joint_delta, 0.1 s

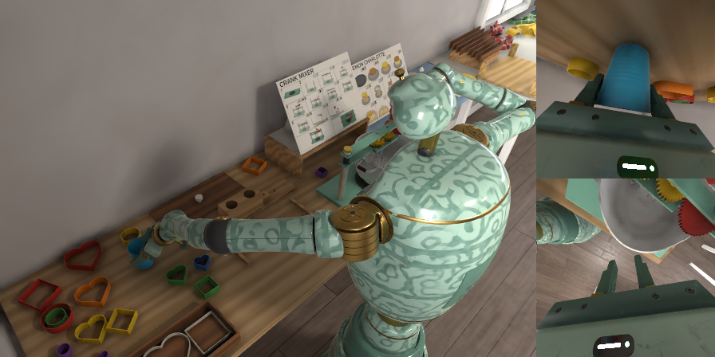R joints 109 103 -84 136 -126 133 -60, 256 -420 1118, -1 2 -100, 70 -71 -1, 31. L joints 81 41 -117 49 -143 43 -102, 654 521 875, 54 46 -71, -65 76 0, 73. Torso joints 373. Base. Camera -283 805 1943, 56 -51 -65, -67 -74 0

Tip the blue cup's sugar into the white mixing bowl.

L506503498507500506496494 B500500500
